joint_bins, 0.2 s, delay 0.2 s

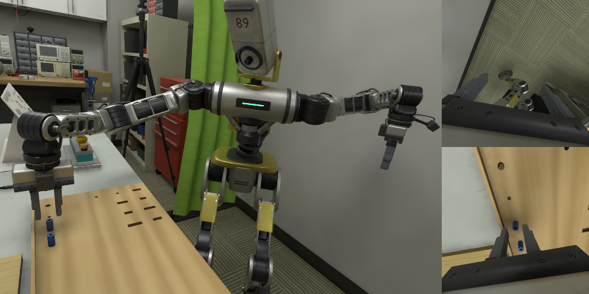R joints 61 49 -45 60 -118 99 -40, 525 -448 67, 0 0 -100, -66 75 0, 30. L joints 80 128 -64 133 -73 99 -112, 170 450 207, 0 0 -100, 87 -50 0, 110. Torso joints 313. Base. Camera 1013 -12 441, -95 -9 -30, -12 99 11

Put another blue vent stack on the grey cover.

125 127 127 126 128 124 127 69 128 128 128 128 128 128 128 255 128 128 128 128
